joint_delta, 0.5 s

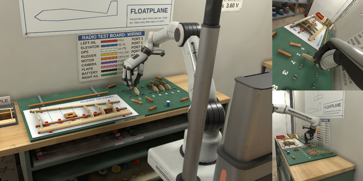R joints 12 34 77 9 97 -142, 652 14 59, 0 4 -100, 0 100 4, 0, tips 21 55 177, 33 76 179, 9 76 178, -14 57 86, -30 57 77. Torso joints 427. Camera -654 720 669, 80 -45 -40, -47 -88 4

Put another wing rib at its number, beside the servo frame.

R496487495492517508500t501505499i499497499m500497499r499502498l500500499
